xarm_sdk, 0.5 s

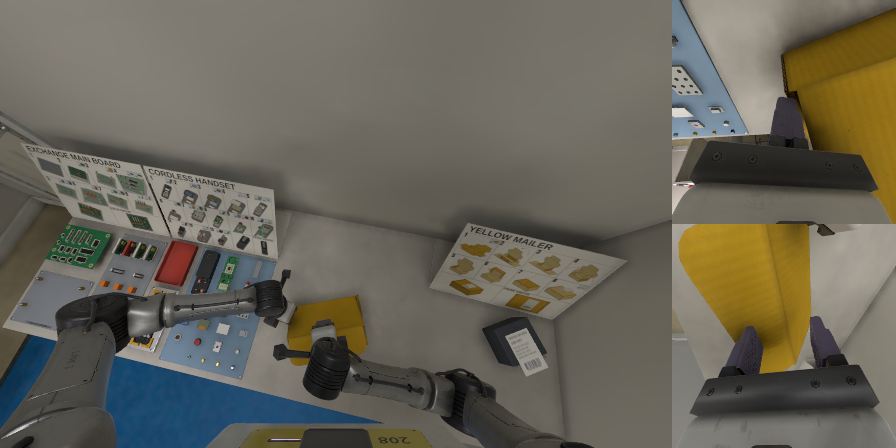R 179 26 224, 26 5 -97, 95 17 26, 60. L 235 165 90, -21 -4 -98, -35 -93 11, 0. Base. Head 0 69. Camera 216 0 920, 36 0 -93, 0 -100 0
right.set_servo_cartesian([178.7, 25.8, 224.3, 164.9, -0.2, 100.0])
right.set_gripper_position(539)
left.set_servo_cartesian([235.2, 164.8, 90.2, 173.5, 10.3, -21.6])
left.set_gripper_position(0)
base.move(0.0, 0.0, 0.0)
head.move(0.0, 68.7)

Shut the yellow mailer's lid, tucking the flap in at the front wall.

right.set_servo_cartesian([175.4, 24.5, 156.8, 164.9, -0.3, 100.0])
left.set_servo_cartesian([234.1, 164.9, 85.4, 173.8, 10.3, -21.5])
left.set_gripper_position(1)
base.move(0.0, -0.1, 0.0)
head.move(0.2, 68.6)
